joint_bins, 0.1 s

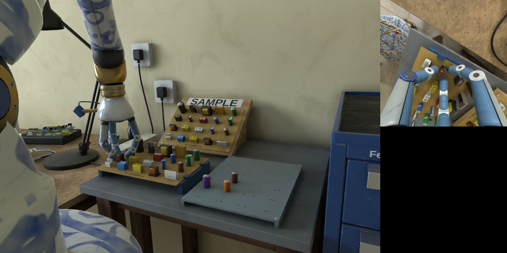R joints -25 43 9 89 -8 48 37, 506 271 37, 0 1 -100, 100 0 0, 25, tips 0 -20 147, 18 10 146, -18 10 147. Torso joints 512. Base. Camera -13 -245 277, 84 49 -24, 49 -87 -5

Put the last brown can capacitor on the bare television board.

128 125 128 128 128 131 128 44 128 128 128 128 128 128 128 128 128 128 128 128 128
